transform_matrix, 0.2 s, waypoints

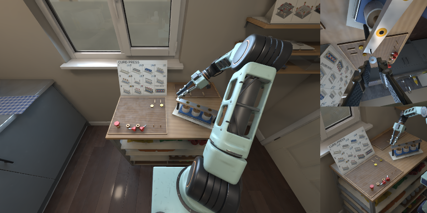R 544 -1 1060, -12 70 -71, -99 -17 0, 21. Base. Camera -2 135 1561, 65 0 -76, 1 -100 0
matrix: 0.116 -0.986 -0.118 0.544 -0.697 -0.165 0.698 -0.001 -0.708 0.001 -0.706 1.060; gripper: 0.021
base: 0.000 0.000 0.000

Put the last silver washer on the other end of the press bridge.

matrix: 0.116 -0.986 -0.117 0.545 -0.697 -0.164 0.698 -0.004 -0.707 0.001 -0.707 1.055; gripper: 0.020
